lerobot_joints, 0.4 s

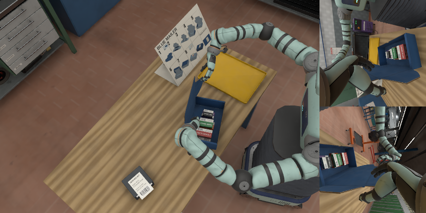R joints 76 60 -43 87 136 -70 -59, 594 -130 278, 50 31 -81, -26 94 20, 60, tips 13 3 105, 18 76 105, 4 76 106. L joints 77 44 -24 67 139 -114 -66, 614 160 270, 49 -31 -81, 61 79 6, 60, tips 13 -3 105, 18 -76 105, 3 -76 105. Torso joints 216. Base. Camera 497 679 1423, 20 -45 -87, -96 -25 -10
{"right_j1.pos": 76.4, "right_j2.pos": 60.1, "right_j3.pos": -43.4, "right_j4.pos": 86.6, "right_j5.pos": 136.3, "right_j6.pos": -69.9, "right_j7.pos": -58.8, "right_grip.pos": 74, "right_thumb_x.pos": 13.2, "right_thumb_y.pos": 3.2, "right_thumb_z.pos": 104.6, "right_index_x.pos": 18.1, "right_index_y.pos": 75.6, "right_index_z.pos": 105.4, "right_middle_x.pos": 3.8, "right_middle_y.pos": 75.6, "right_middle_z.pos": 105.6, "left_j1.pos": 76.6, "left_j2.pos": 44.4, "left_j3.pos": -24.4, "left_j4.pos": 67.3, "left_j5.pos": 138.8, "left_j6.pos": -114.0, "left_j7.pos": -66.2, "left_grip.pos": 74, "left_thumb_x.pos": 12.9, "left_thumb_y.pos": -3.2, "left_thumb_z.pos": 104.6, "left_index_x.pos": 18.1, "left_index_y.pos": -76.0, "left_index_z.pos": 105.3, "left_middle_x.pos": 3.2, "left_middle_y.pos": -75.5, "left_middle_z.pos": 105.3, "t1.pos": 215.9, "forward.pos": 0.0, "left.pos": 0.0, "turn_left.pos": 0.0}

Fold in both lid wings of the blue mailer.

{"right_j1.pos": 73.8, "right_j2.pos": 57.1, "right_j3.pos": -43.2, "right_j4.pos": 83.7, "right_j5.pos": 134.0, "right_j6.pos": -69.1, "right_j7.pos": -63.6, "right_grip.pos": 74, "right_thumb_x.pos": 13.2, "right_thumb_y.pos": 2.4, "right_thumb_z.pos": 104.5, "right_index_x.pos": 18.1, "right_index_y.pos": 75.4, "right_index_z.pos": 105.4, "right_middle_x.pos": 3.8, "right_middle_y.pos": 75.4, "right_middle_z.pos": 105.6, "left_j1.pos": 74.5, "left_j2.pos": 42.3, "left_j3.pos": -23.9, "left_j4.pos": 64.9, "left_j5.pos": 135.7, "left_j6.pos": -113.0, "left_j7.pos": -70.9, "left_grip.pos": 75, "left_thumb_x.pos": 12.1, "left_thumb_y.pos": -3.5, "left_thumb_z.pos": 104.5, "left_index_x.pos": 18.1, "left_index_y.pos": -75.6, "left_index_z.pos": 105.3, "left_middle_x.pos": 3.2, "left_middle_y.pos": -75.8, "left_middle_z.pos": 105.3, "t1.pos": 215.8, "forward.pos": 0.0, "left.pos": 0.0, "turn_left.pos": 0.0}
